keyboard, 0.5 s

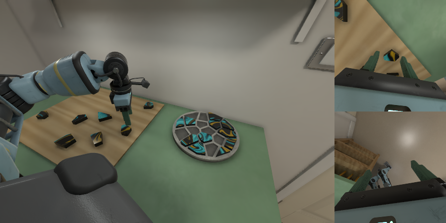R 459 282 -253, -1 100 0, 34 0 -94, 110. L -158 342 402, 0 100 0, 15 0 -99, 59. Base. Head 40 38. Camera 424, 0 61 79, 100 0 0

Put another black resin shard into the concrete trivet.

L> a136 w27 e3
